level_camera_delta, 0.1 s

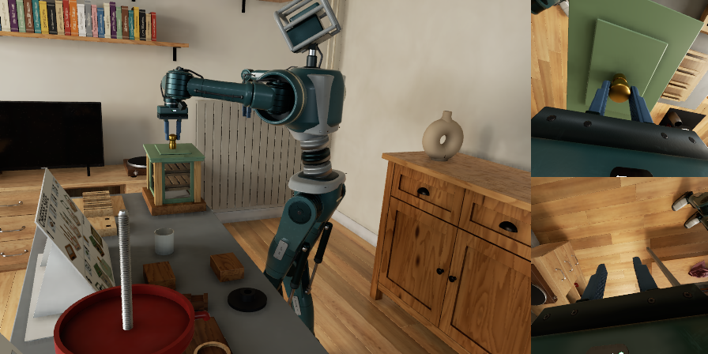R -86 295 2253, 0 100 0, 46 0 -89, 44. L -349 316 1630, 0 100 0, -91 -1 -41, 32. Base. Camera 593, 2 27 96, 100 -6 0

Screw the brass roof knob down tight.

R500500500500500500500 L500500500500501500512 B500500500
